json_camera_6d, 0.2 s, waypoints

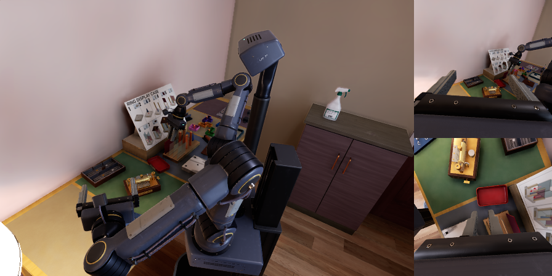R -199 -1 1312, -34 89 31, -67 -46 59, 22. L -264 131 645, -33 -48 81, 94 -9 32, 110. Base. Camera 1779, 10 -83 -54
{"right": {"position": [-0.199, -0.001, 1.312], "rotation": [-0.662, 0.003, -0.750, -0.667, -0.460, 0.587], "gripper": 0.022}, "left": {"position": [-0.264, 0.131, 0.645], "rotation": [0.079, -0.870, -0.486, 0.941, -0.095, 0.324], "gripper": 0.110}, "base": [0.000, 0.000, 0.000]}

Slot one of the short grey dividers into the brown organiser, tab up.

{"right": {"position": [-0.199, -0.001, 1.314], "rotation": [-0.661, 0.000, -0.750, -0.667, -0.458, 0.588], "gripper": 0.022}, "left": {"position": [-0.264, 0.130, 0.647], "rotation": [0.080, -0.871, -0.485, 0.941, -0.094, 0.325], "gripper": 0.110}, "base": [-0.016, -0.035, 0.000]}
